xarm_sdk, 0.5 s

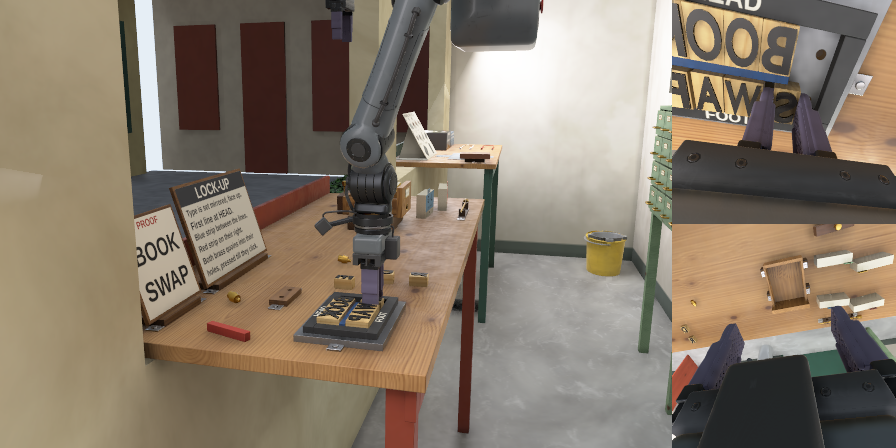R 447 -294 550, 0 0 -100, 0 -100 0, 94. L 168 485 35, 0 0 -100, 1 -100 0, 23. Base. Camera -73 1505 395, 28 -94 -21, -96 -29 -1
right.set_servo_cartesian([446.6, -294.0, 550.5, 180.0, 0.0, 0.0])
right.set_gripper_position(850)
left.set_servo_cartesian([167.8, 484.6, 35.3, 179.8, 0.2, 0.5])
left.set_gripper_position(206)
base.move(0.0, 0.0, 0.0)

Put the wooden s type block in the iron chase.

right.set_servo_cartesian([446.4, -293.9, 550.4, 180.0, 0.0, 0.0])
left.set_servo_cartesian([167.4, 475.0, 53.9, 179.8, 0.4, 0.4])
left.set_gripper_position(341)
base.move(0.1, 0.0, 0.0)
